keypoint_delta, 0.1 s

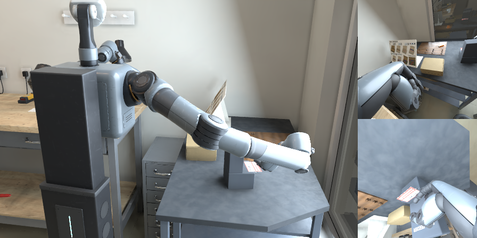R 338 573 1199, -23 12 97, -43 88 -21, 13, tips 17 26 124, 25 67 125, 6 44 75, -13 41 66. L -210 382 1524, 11 95 -30, -80 -9 -60, 0, tips 24 -44 80, 23 -47 124, 6 -44 75, -13 -40 67. Base. Camera 723, 0 33 94, 100 0 0

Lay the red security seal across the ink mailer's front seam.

R500514496502496500498504499t500500500i500500500m500500500r500500500 L500500500t500500500i500500500m500500500r500500500 B500500500
